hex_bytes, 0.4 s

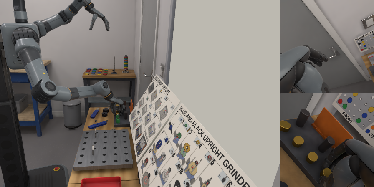R -129 555 1201, 1 100 -1, 93 0 37, 16, tips 17 31 123, 25 63 124, 6 64 124, -13 40 60. L -281 28 1434, 0 100 0, -91 0 -42, 96, tips 17 13 122, 29 -106 123, 6 -107 125, -18 -107 121. Base. Camera 1412, 1 32 95, 100 -4 0

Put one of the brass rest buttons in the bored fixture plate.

7FC8056DE800800800FD08008008008008008008008008007FF80D7F6800800800800800800000800800800800800800800800800800800800800800800
